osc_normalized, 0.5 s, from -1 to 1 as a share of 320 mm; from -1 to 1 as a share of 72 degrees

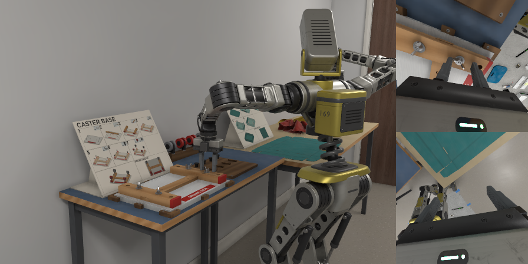R 291 -408 319, 0 0 -100, 0 -100 0, 110. L 234 404 66, 0 0 -100, -86 -51 0, 44. Base. Camera -991 1247 506, 82 -53 -19, -54 -84 0

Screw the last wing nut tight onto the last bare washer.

[0.000, 0.000, 0.000, 0.000, 0.000, 0.000, -1.00, 0.018, 0.006, -0.002, 0.000, 0.000, 0.000, 0.20, 0.000, 0.000, 0.000]
